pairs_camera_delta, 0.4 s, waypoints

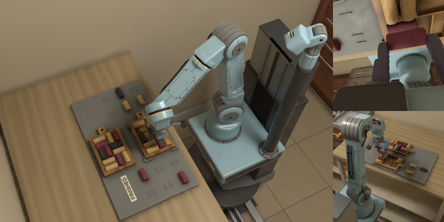R -25 109 1510, -1 56 83, -43 -75 50, 47. Camera 1408, 0 -56 -83

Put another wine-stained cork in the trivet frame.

position x=-10 y=-72 z=+65 rotation rx=+0.2 ry=-0.5 rz=-0.8 grip=-9
